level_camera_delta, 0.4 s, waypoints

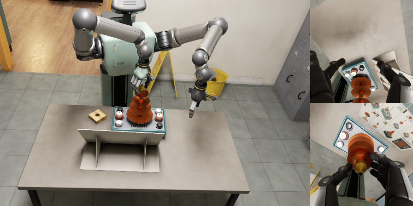R 15 936 1218, 0 100 0, -76 0 -64, 43, tips 0 -32 145, 23 29 146, 0 30 147, -23 29 147. L 304 963 1096, 0 100 0, -46 0 -89, 80, tips 0 50 145, 23 -103 129, 0 -48 146, -23 -103 129. Base. Camera 1245, 6 65 76, 100 -9 0

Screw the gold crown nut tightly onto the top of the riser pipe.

R501500499501396499499t500500500i500500500m500500500r500499500 L500500500500500500499t500499500i500500500m500500500r500499500 B500500500
